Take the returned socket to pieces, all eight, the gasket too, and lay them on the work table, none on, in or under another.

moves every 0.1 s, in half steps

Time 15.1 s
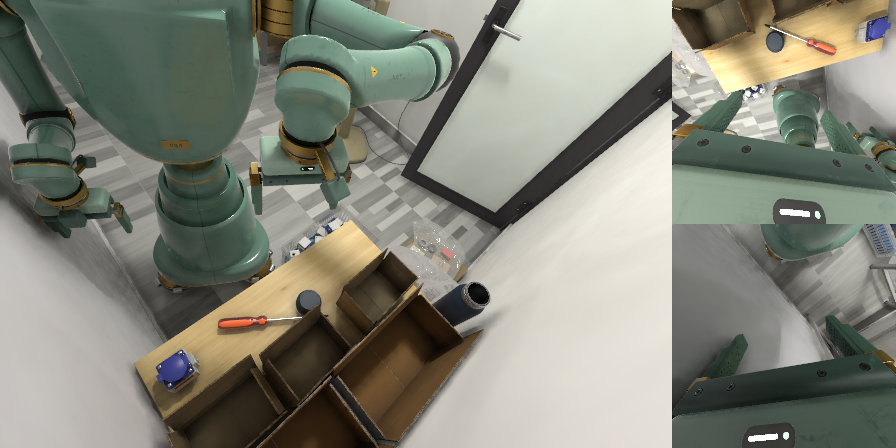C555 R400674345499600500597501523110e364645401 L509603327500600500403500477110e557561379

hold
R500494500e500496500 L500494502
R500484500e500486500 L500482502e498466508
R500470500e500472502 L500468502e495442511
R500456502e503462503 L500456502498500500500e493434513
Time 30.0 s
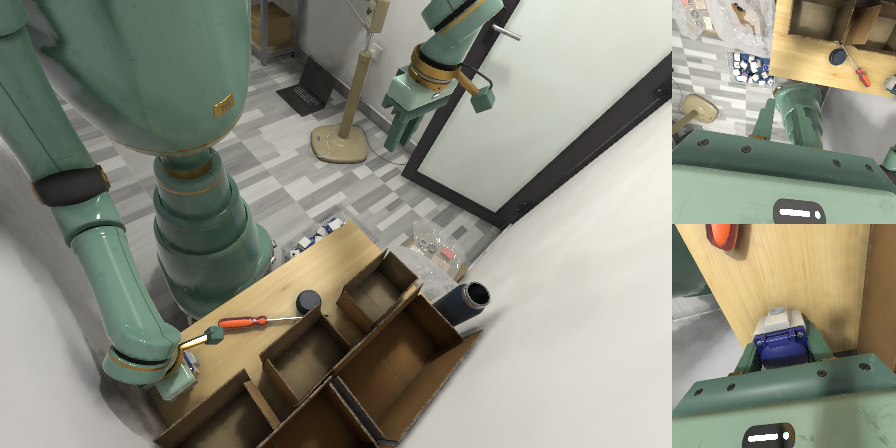C555 R461678274500600500566500425051e420612333 L551590358500600500423500437025e547526430

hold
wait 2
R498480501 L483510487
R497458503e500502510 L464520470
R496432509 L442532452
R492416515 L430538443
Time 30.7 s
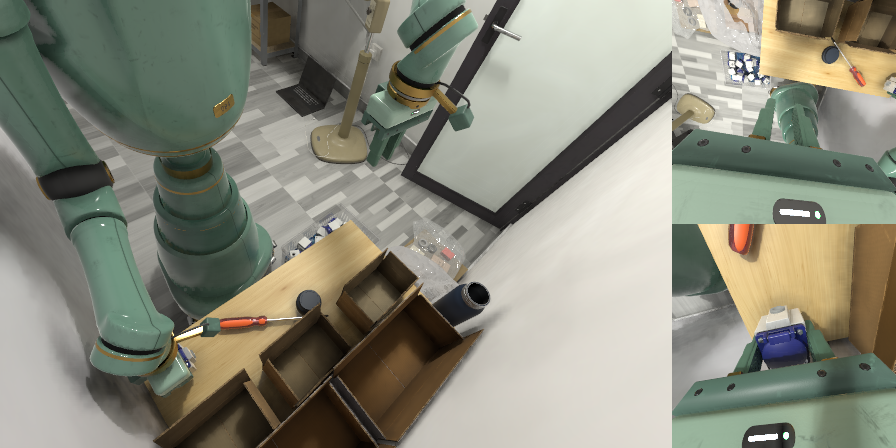C555 R460667275500600499566500425053e421613335 L542595351500600500422500437025e545528424

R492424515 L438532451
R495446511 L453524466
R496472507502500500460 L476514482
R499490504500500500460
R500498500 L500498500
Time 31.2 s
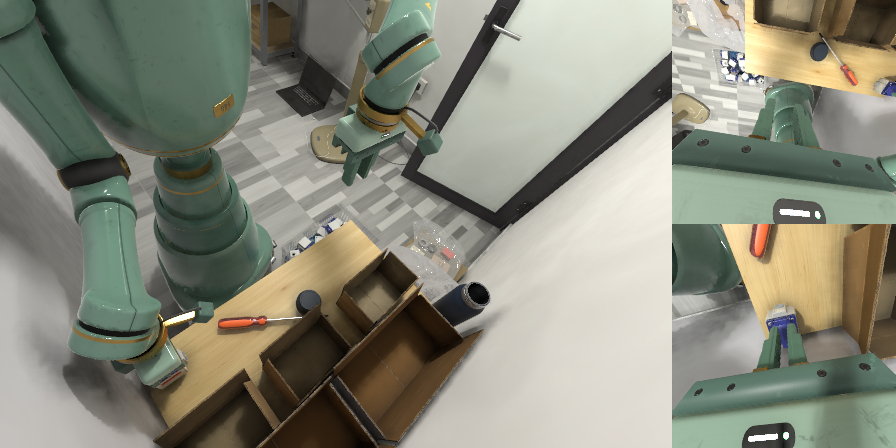C555 R459657278500600499566499425000e425612341 L533600344500600500423500437025e542531415

hold
R500500500500500500540
R494500499500500500540 L500500500
R487504495500500500540
R482506491500500500540
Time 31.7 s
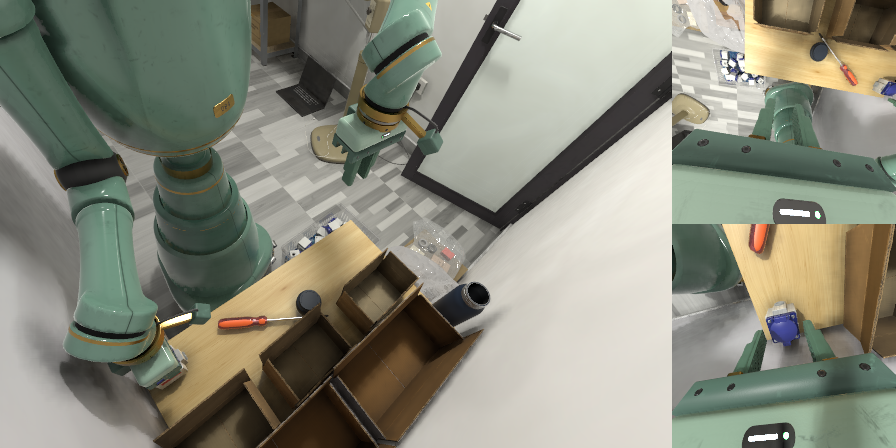C555 R457658277500600500566500425068e425613340 L534600344500600500423500437025e542531415

R482508491500500500531
R487506495
R494502499
hold
hold
R498510500
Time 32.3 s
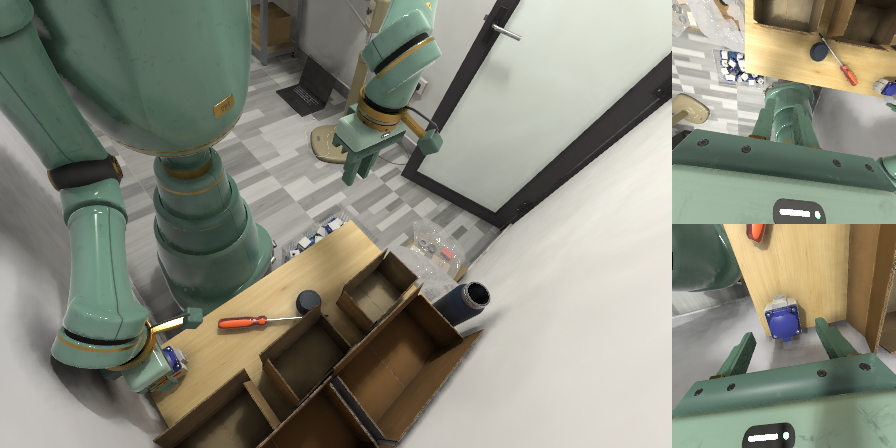C555 R455659276500600500566500425084e423613339 L534600344500600500423500437025e542531415

R496524499
R496540501500502500500
R496554501
R498562501
R500558500500500500500e480498483
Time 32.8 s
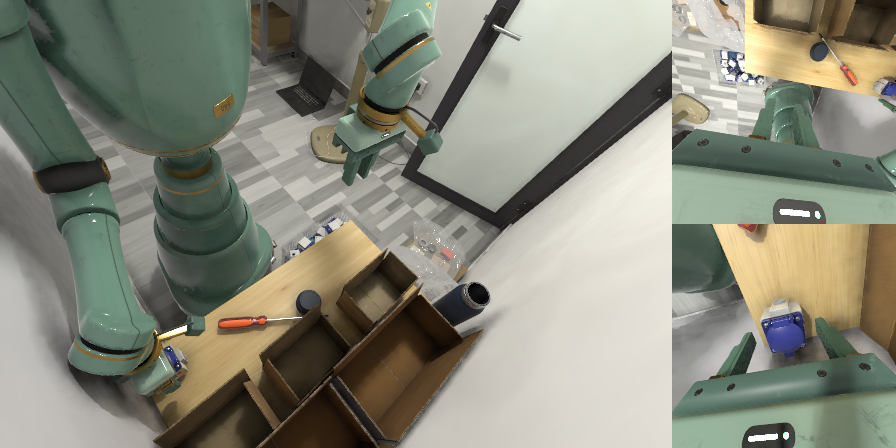C555 R454671276500600500565500424084e418613337 L534600344500600500423500437025e542531415

R500544500
R498526500
R500512502
hold
hold
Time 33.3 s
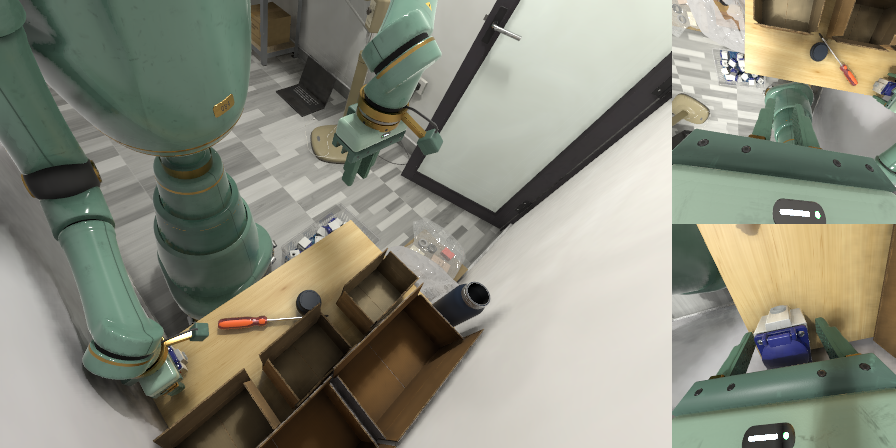C555 R454678276500600500565500424084e416612335 L534600344500600500423500437025e542531415

R500498500500500500460
R500498500500500500460
R500498500500500500460
R500500500500500500460
R500500500500500500490
R500500500500500500490
R500500500500500500490
hold
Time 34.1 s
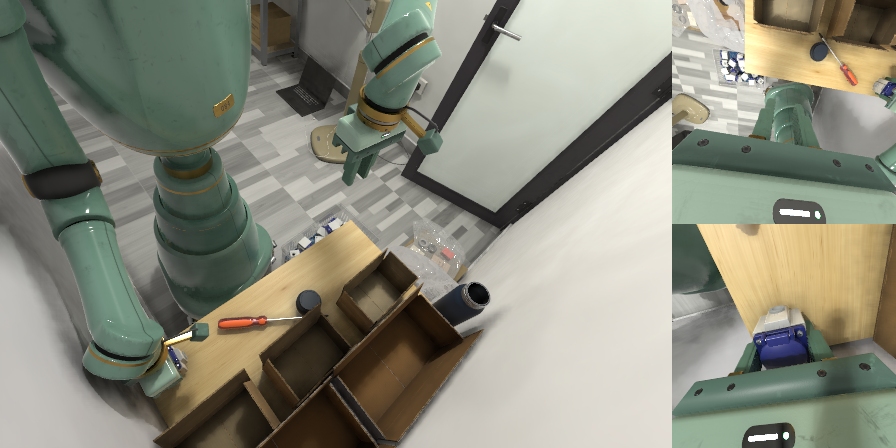C555 R455678275499600500565500424051e416612335 L533600344500600500423500437025e542531415

hold
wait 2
R500482500
R500460502
R501432502
R501414502
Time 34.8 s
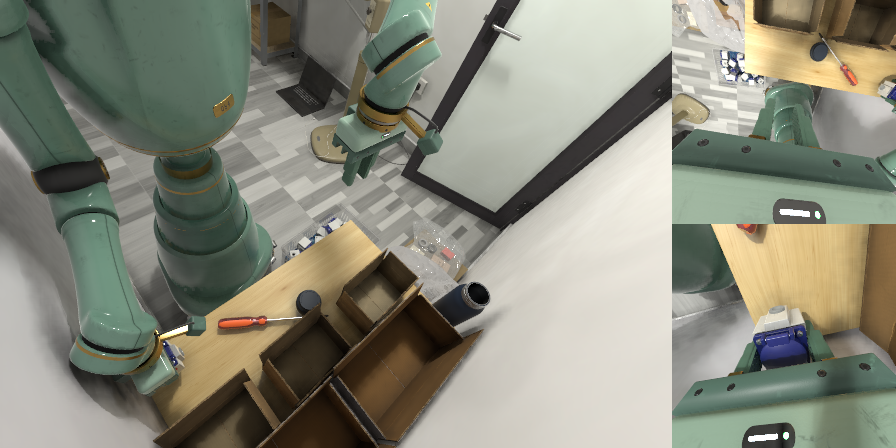C555 R455667276500600500565500424051e418613338 L533600344500600500423500437025e542531415

R501422502500500500500
R501444502e525500506
R502472500
hold
hold
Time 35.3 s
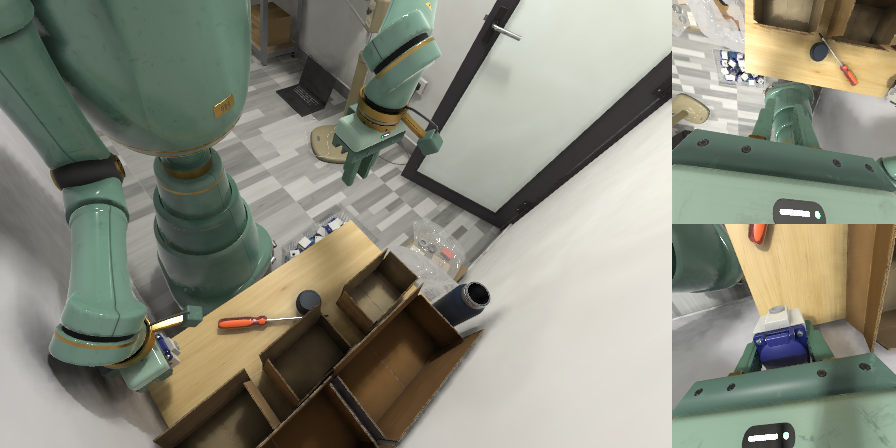C555 R455657276500600500565500424051e423613340 L534600344500600500423500437025e542531415

hold
hold
R515500506503498497500
R554502522509494490500e518498494
R604500545517490482500e530496489
R636492567526488471500e535496484
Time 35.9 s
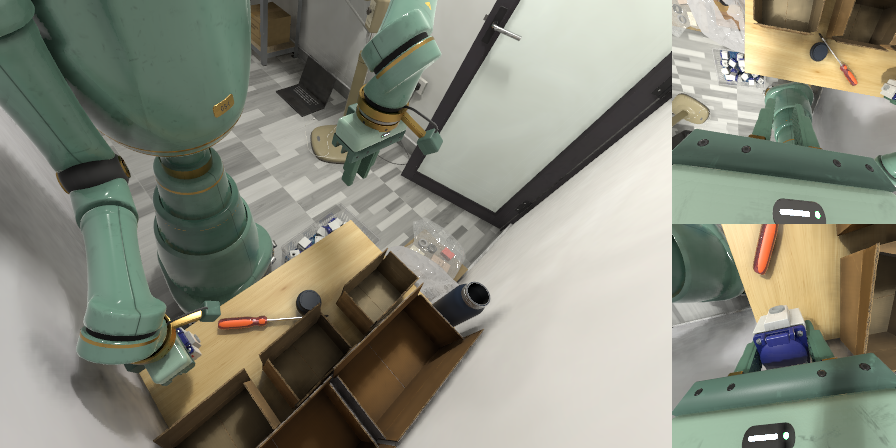C555 R467658281507600507568500427051e427612339 L533599344500600500423500437025e542531415

R644482583533490465500e530496481
R649468597542494457500e518496476
R651448614550498449500e504498474 L498498501
R643430629558502440500e490500481
R626418631563506437500e483502496
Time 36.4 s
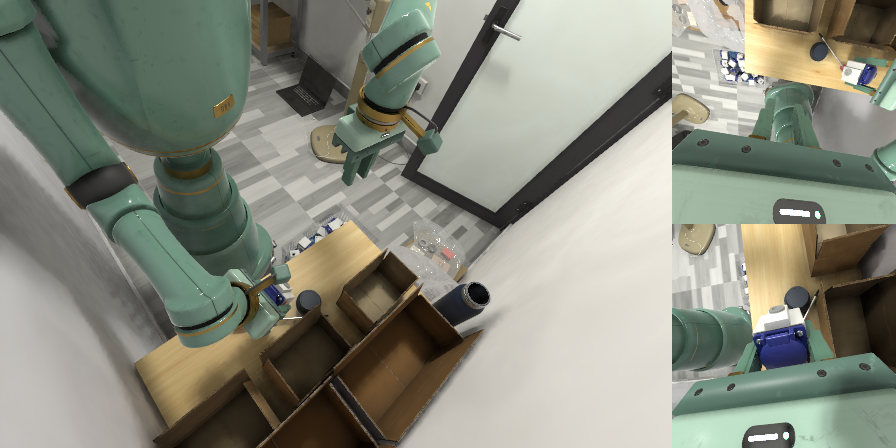C555 R507648308544579543571499430051e431612333 L533600344500600500423500437025e542531415

R606410621561510439500e483502512
R590404611556512442500e485504525
R573404603551510445500e488504532
R558408591543508451500e490504531
R543416575537506460500e494502523
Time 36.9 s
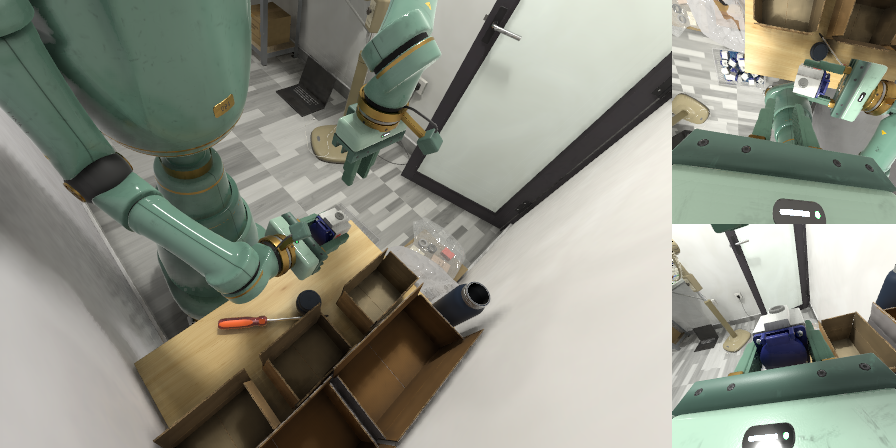C555 R531624337575521563565499424051e428612339 L533600344500600500423500437025e542531415

R529432557528504470500e498500516
R517456537517502480500e500500508
R508480518e499500504
R501494504
R500496500500500498500
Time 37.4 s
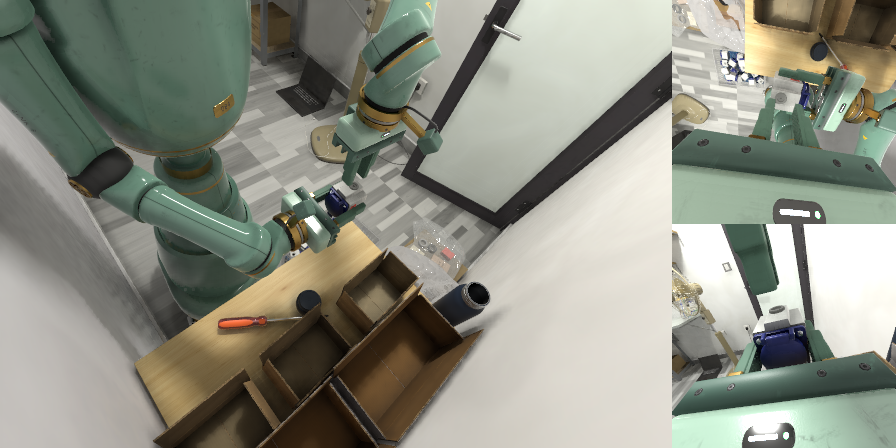C555 R535615346577501563563500423051e428612341 L533600344500600500423500437025e542531415

hold
hold
R498500500 L502504500
L504514501
L504522501
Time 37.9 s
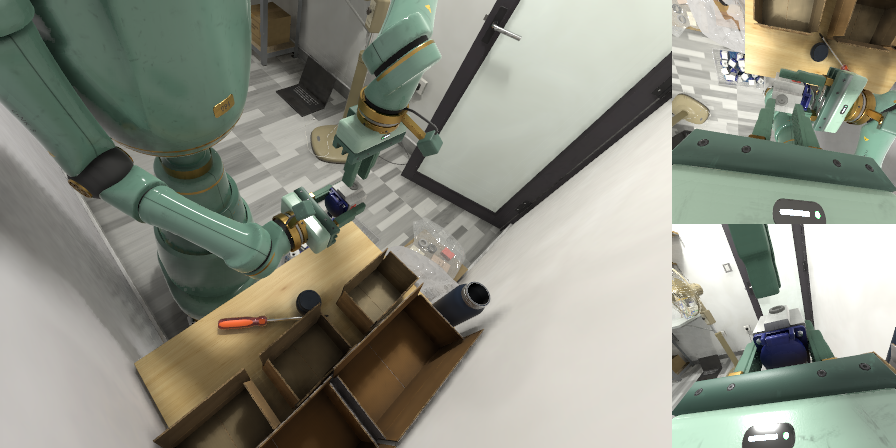C555 R535614346577500563563500423051e428612341 L534601344500600500423500437025e542532415

L504528501
L502526500
L502516500
L500508500
hold
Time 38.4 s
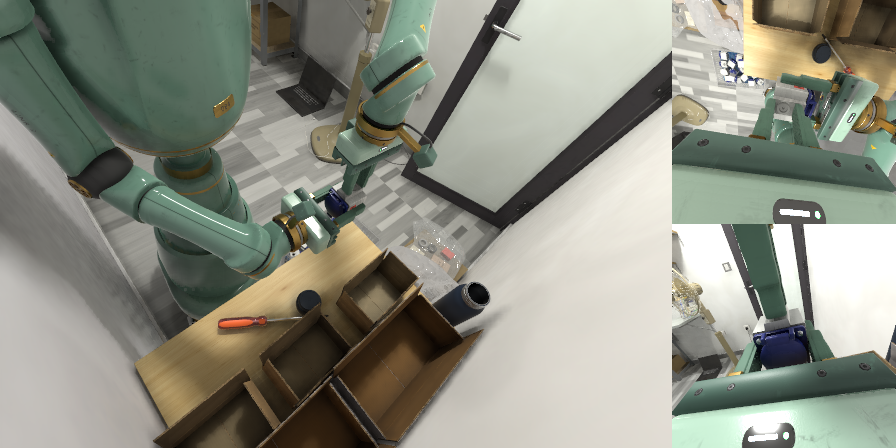C555 R535615346577501563563500423051e428612341 L535606344500600500422500437025e542535415

hold
L500502502500500500475
hold
hold
hold
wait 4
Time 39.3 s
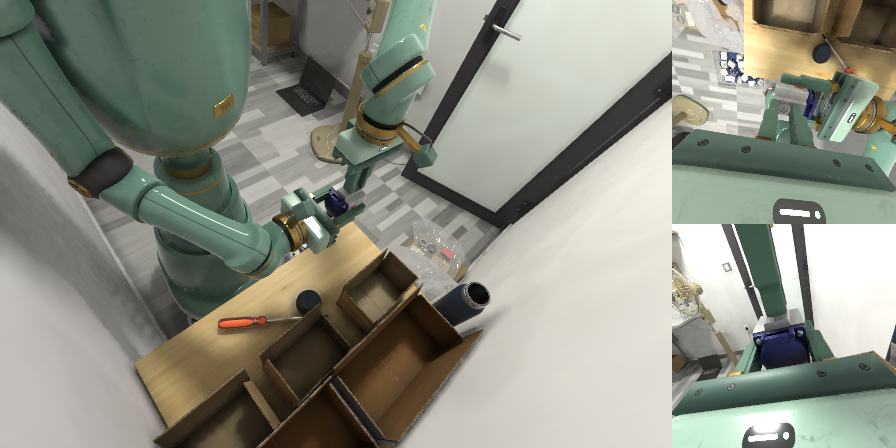C555 R535615346577500563563500423051e428612341 L535606344500600500422500437016e542535415

L500498500
L500492500
L498484501
L498476501
L500472502
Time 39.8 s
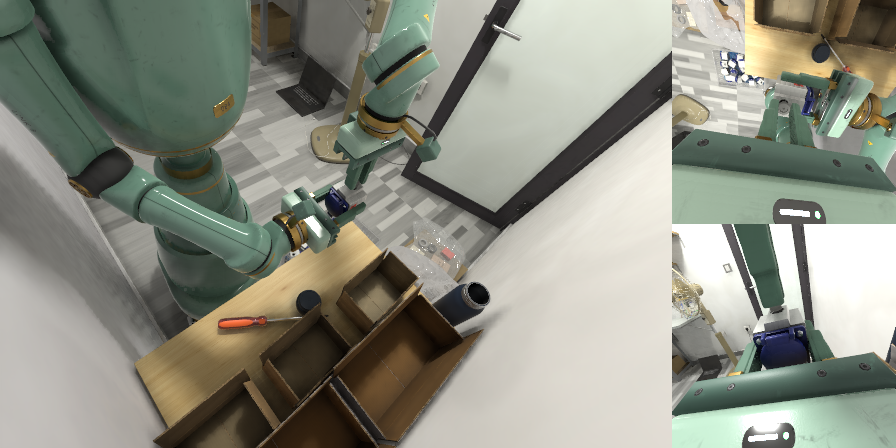C555 R535614346577500563563500423051e428612341 L535602345500600500423500437016e542533415

L500474500
L498482500
hold
hold
hold
L509506513
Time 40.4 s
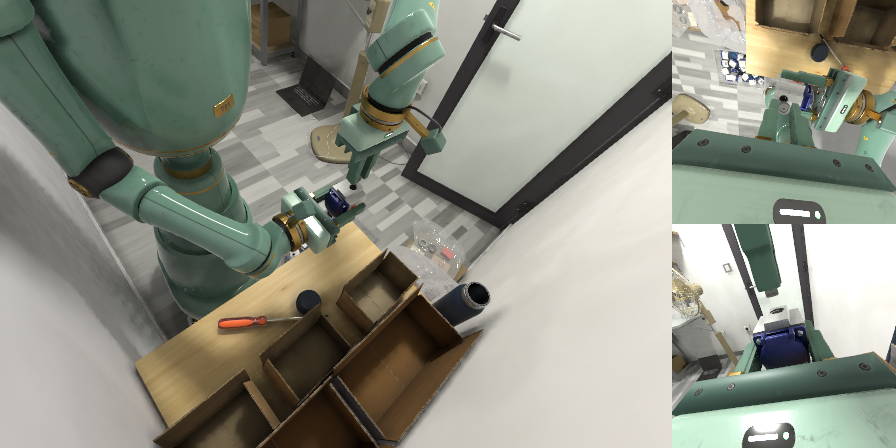C555 R535614346577500563563500423051e428612341 L535599344500600500423500437016e542531415

L522516528
L537532549
R500500502 L545548561
R494506500491492502500 L539570551
R484514498478478505500 L526590535
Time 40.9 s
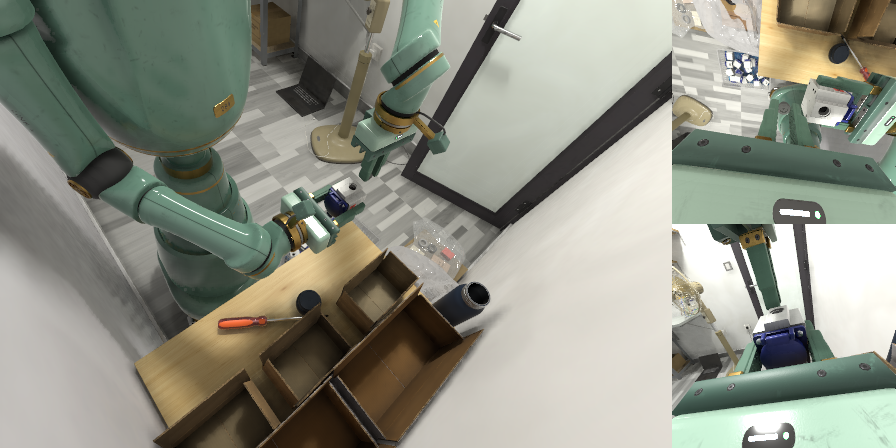C555 R535615346576502565565498424051e428612339 L544610356500600500422499437016e546538426

R469528492461460509500 L517604521
R456540485446444511500 L513612516
R451548482437436513500 L509612513
R448550479433434514500e546458398 L511612513
R447548474433434514500e549456418 L511610513
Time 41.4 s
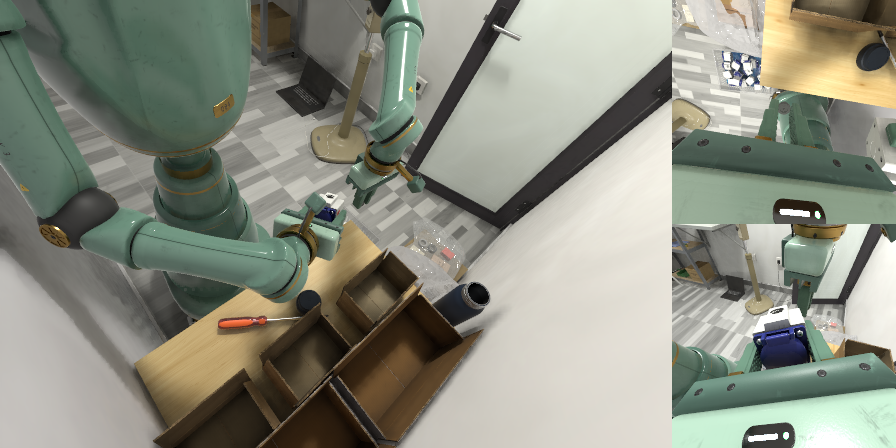C555 R524626342536545582593480470051e434606313 L547640361499600501422500437016e543557427

R446546468433434514500e552454433 L509608513
R445548464433434514500e552454447 L509608513
R450546463433432512500e553456462 L509606513
R461542466439428503500e548470483 L506592508
R474536471450426494500e539484501 L503574503
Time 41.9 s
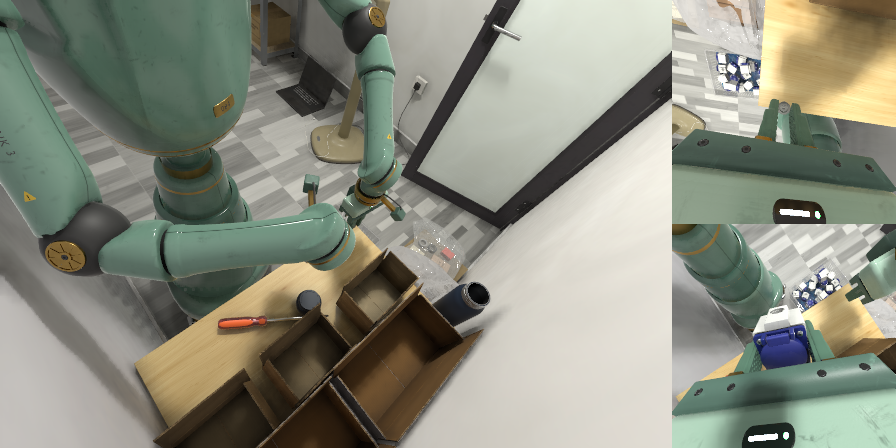C555 R511638334487588547591492541051e447595301 L550669365499600501422500437016e533574423

R488534483465422483500e524500518 L502552499499498498500
R500534490477416476500e509512529 L500534498
R508534494483412471500e500520533 L499520498
R509534496483412469500 L498510500
R511534497484416471500
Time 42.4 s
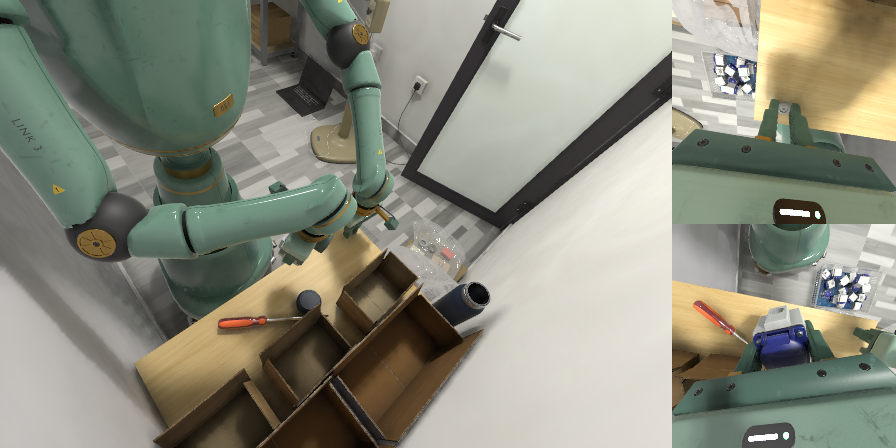C555 R511647330486598512534493594051e449598307 L550677365500600500423501437016e527579418

R513532497486420474500
R511524499489436479500
R506514501494460484500
R504506501498482491500
hold
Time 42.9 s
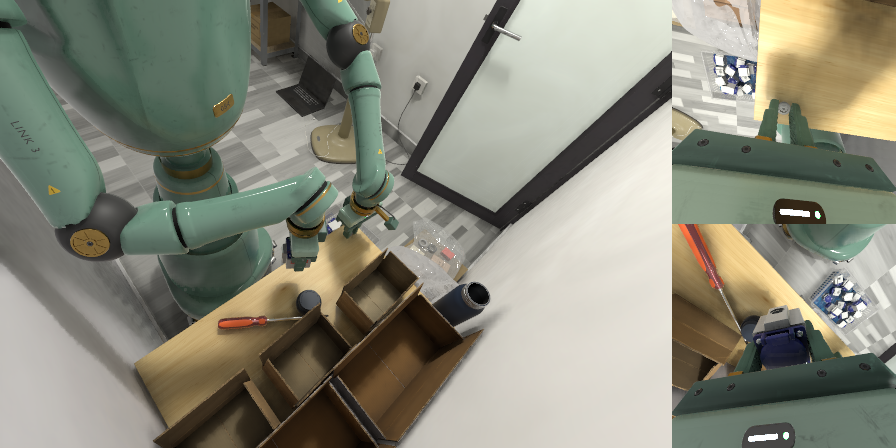C555 R513653330500600500485500599051e445600308 L550677365500600500423501437016e527579418

R500500500500500500500
hold
L500504498498500501514
hold
L500502498500500500500
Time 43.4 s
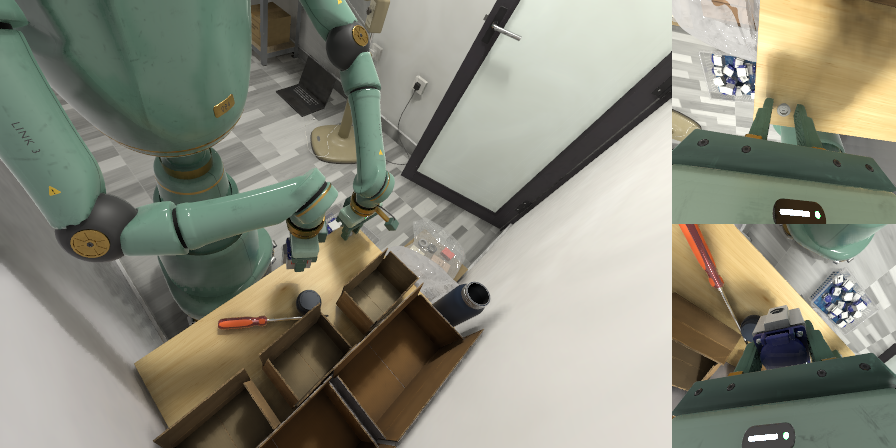C555 R513653330500600500485500599051e445600308 L550678365500600500423499437030e527580418

hold
hold
hold
L500498500
L500492500
L498482501
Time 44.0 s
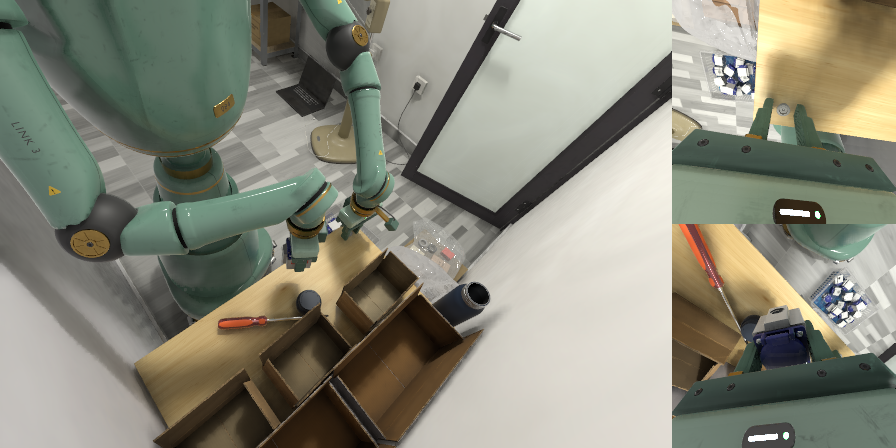C555 R513653330500600500485500599051e445600308 L550677365500600500423500437030e527580418

L500464502
R501500502 L500444502
R507508506 L500420500
R517518513 L500400502e549436533
R532534520 L500392502e546430530
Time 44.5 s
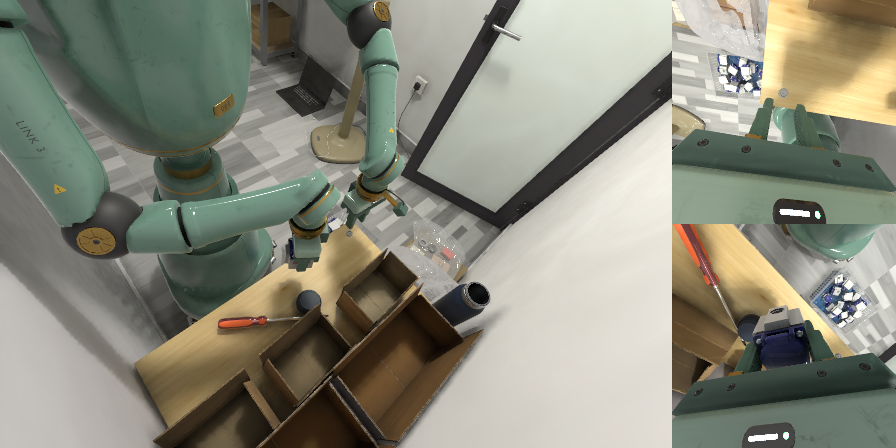C555 R515655331500600500485500599051e447600310 L550660365500600500423500437030e538569426

R544548530 L500388502e539430526
R548554531 L502388500
R544554530 L508384502
R533556523 L516382502
R523554514 L524386502502500500520
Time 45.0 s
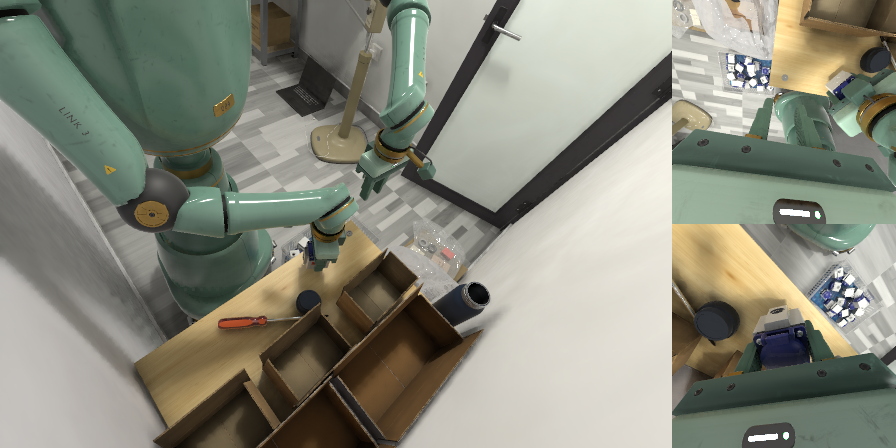C555 R526670339499600500485499599051e459598321 L552629365500600499423500436030e546550433

R511544507 L527394500
R504530501 L525404500
R500518498 L518426500
R500510500 L513452499
L506478500
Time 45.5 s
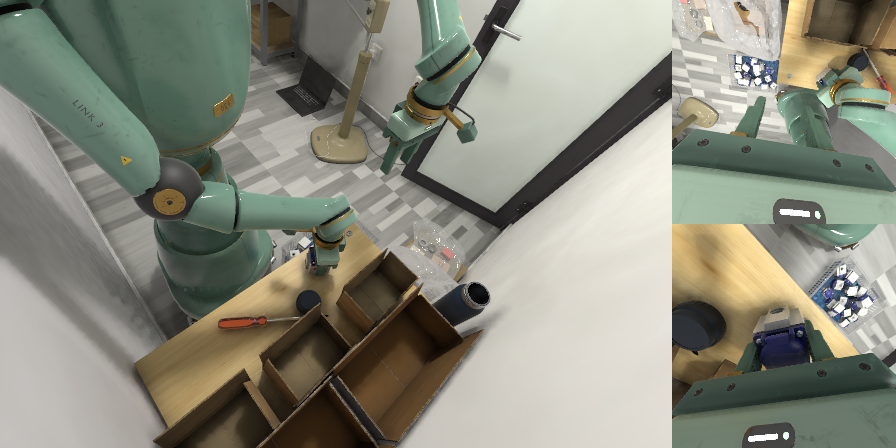C555 R528678339500600500485500599051e462597325 L558608365500600500423500436050e548538435

hold
L500500500
hold
R498504500500500498517
hold
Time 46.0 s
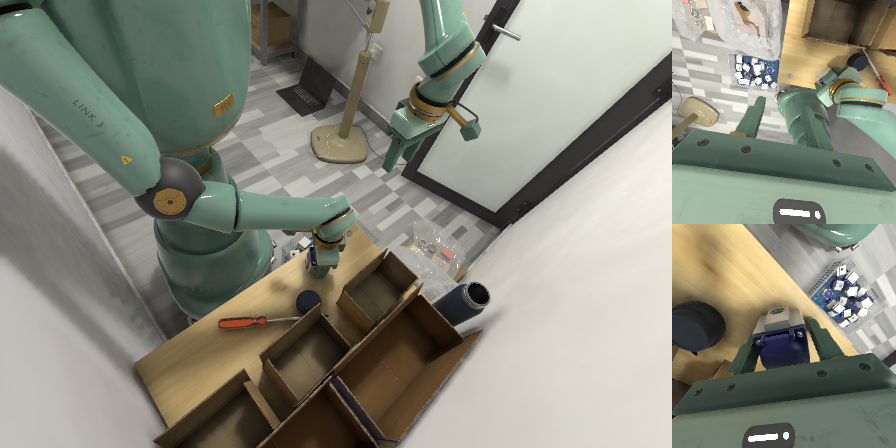C555 R528678339500600500485500599068e462597325 L558607365500600500423500436050e548537435

hold
R500498502 L500498500
hold
hold
hold
R498490500
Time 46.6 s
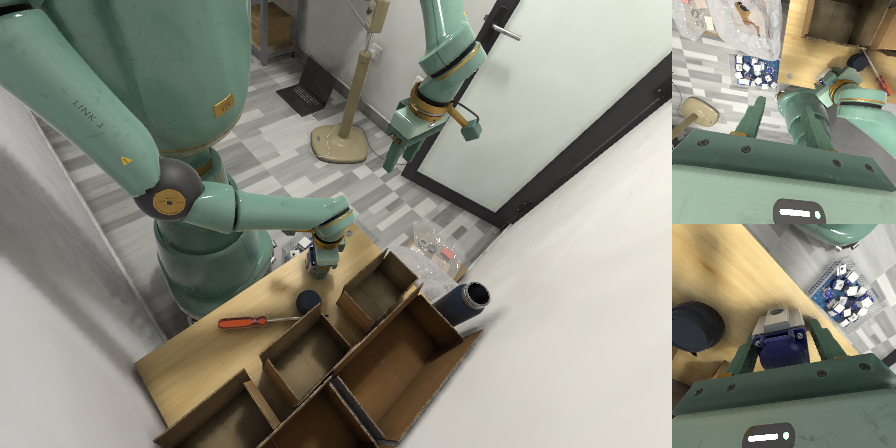C555 R528678340500600500485500599068e462597325 L559607365500600500423500436050e548537435

R498478500
R500458500
R500440500
R498430500
R498434501500500502470
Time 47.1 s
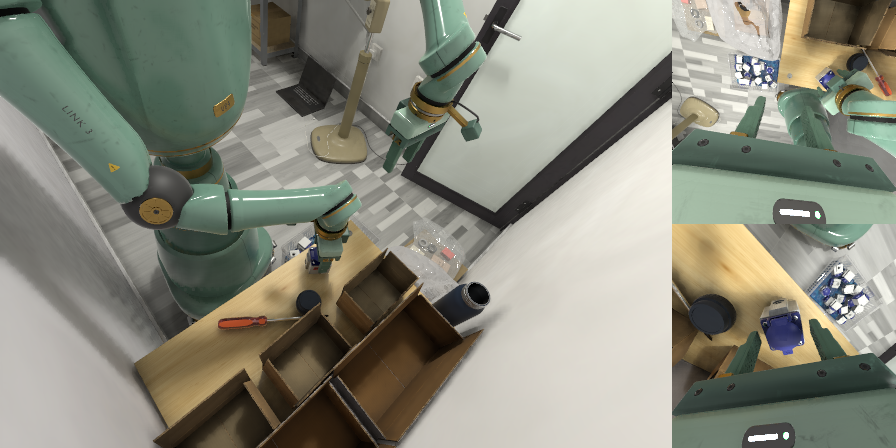C555 R528666339501600500485500599068e459598321 L559607365500600500423500436050e548537435

R500450502
R500470500
R500486500
R500494500500500500500
hold
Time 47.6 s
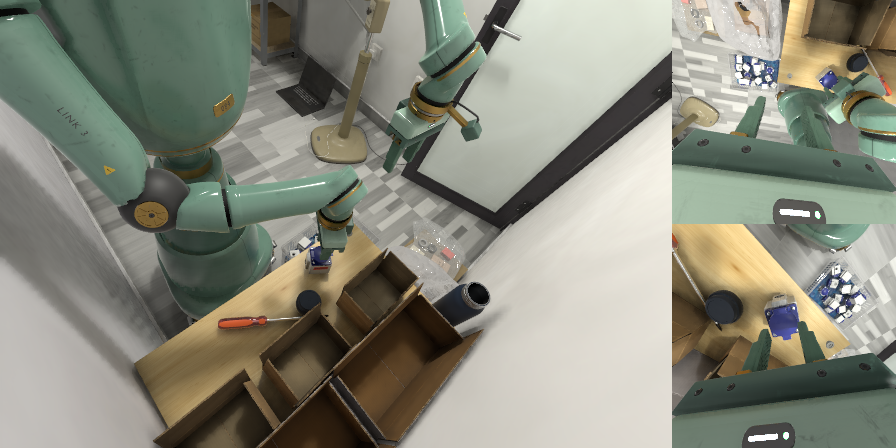C555 R528659339500600500485500599038e459598320 L559607365500600500423500436050e548537435

hold
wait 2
R498500500
R493500496500498498500
R484500488503496495500e470520503
R475502475504496493500e450532512
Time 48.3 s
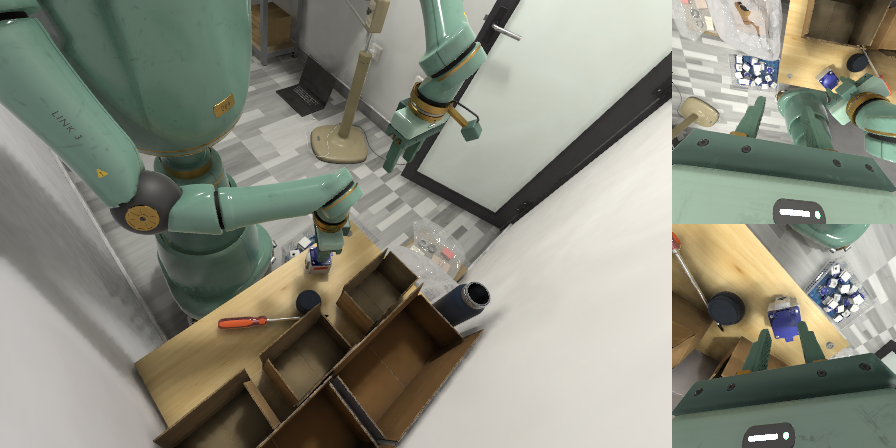C555 R526659337502600502483499599038e456600320 L559607365500600500423500436050e548537435

R460504453502496492500e434538516
R442506426496498493500e419540519
R423508402489502495500e410538523
R408508388484506500500e410530523
R400506390483506504500e417520520
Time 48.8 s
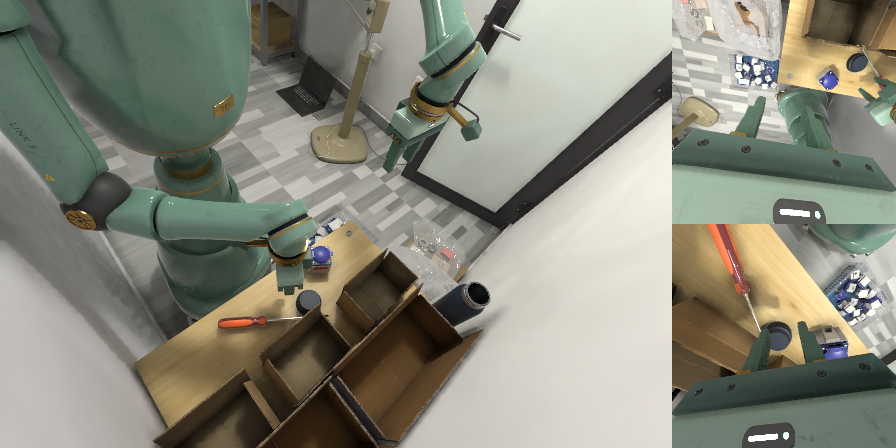C555 R506660314506600494484506599038e434609324 L559607365500600500423500436050e548537435

R407504409482506506500e434514516
R430502435486504507500e453508513
R463500466492502506500e480504507
R488500489
hold
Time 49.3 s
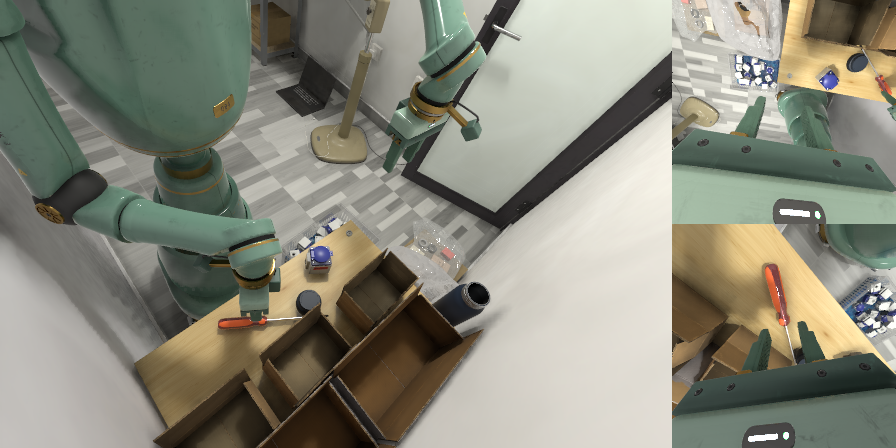C555 R494661302502599487486513598038e424611327 L559607365500600500423500436050e548537435

hold
hold
hold
R499514498
R496532493
R495554488
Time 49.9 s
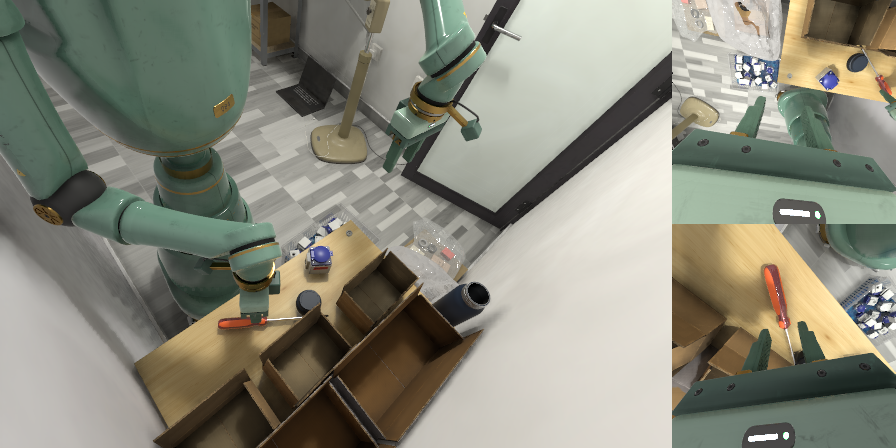C555 R494664302501599487486513598038e423611326 L559607365500600500423500436050e548537435

R495566486
R499560489
R500544492499498498500
R501528496
R500514498
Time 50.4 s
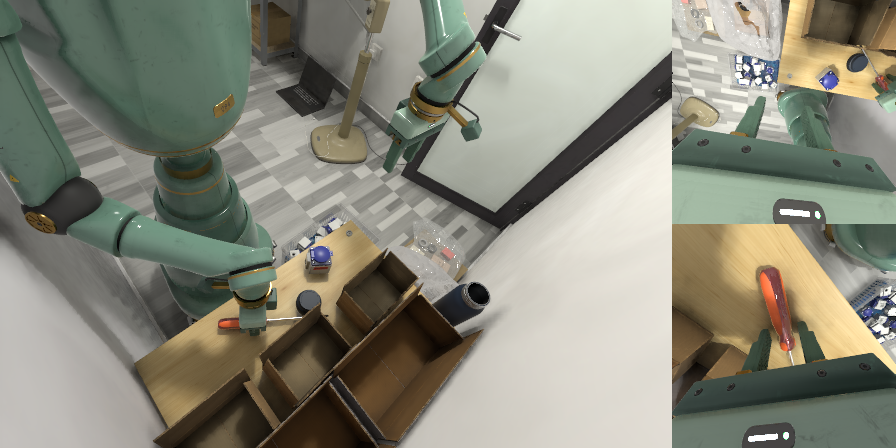C555 R493678299502599486485514598038e423610322 L559607365500600500423500436050e548537435

hold
hold
L500500500
R500502500500502500462
hold
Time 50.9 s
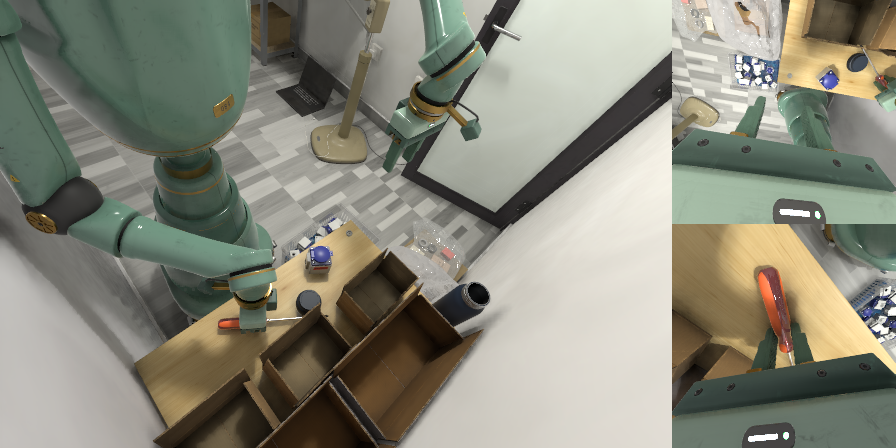C555 R493678299502599487486514598021e424610322 L558607365500600500423500436050e548537435

hold
hold
hold
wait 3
R498482500 L484490488
R498458501 L468478473
